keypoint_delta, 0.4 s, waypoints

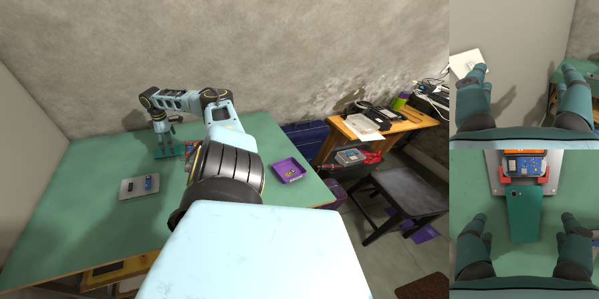R -254 544 592, 6 100 1, 16 0 -99, 112, tips 19 -66 131, 19 66 131, -19 66 131, -19 -66 131. L -358 176 -421, -79 7 61, 61 12 78, 112, tips 19 66 131, 19 -66 131, -19 -66 131, -19 66 131. Base. Head -85 45. Camera 615, 0 71 71, 100 0 0

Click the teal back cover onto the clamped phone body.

R490515497502501499502501499t500501500i500500500m500500501r500500501 L500500500500500501501500500 B500500500
